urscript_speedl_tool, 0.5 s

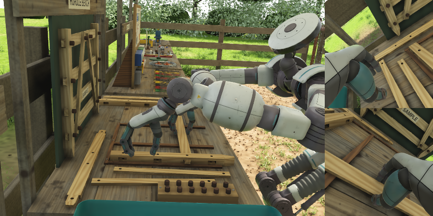R 121 557 1469, -3 100 0, -100 -3 -2, 39, tips 21 27 153, 29 86 155, 6 87 155. L -46 453 994, 0 100 0, 100 0 2, 51, tips 21 -22 153, 30 -94 154, 6 -94 154. Base. Camera 588, 1 29 96, 100 -5 0

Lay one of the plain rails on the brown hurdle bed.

speedl(in_tool([-0.002, 0.000, 0.000, 0.00, 0.00, 0.00]), a=5) # right
rq_move(163) # right
set_thumb([-0.006, -0.046, 0.008]) # right
set_index([-0.001, 0.030, 0.006]) # right
set_middle([-0.001, 0.019, 0.004]) # right
speedl(in_tool([0.000, 0.000, 0.000, 0.00, 0.00, 0.00]), a=5) # left
rq_move(144) # left
set_thumb([0.000, 0.000, 0.000]) # left
set_index([0.000, 0.000, 0.000]) # left
set_middle([0.000, 0.000, 0.000]) # left
set_base([0.000, 0.000, 0.000])
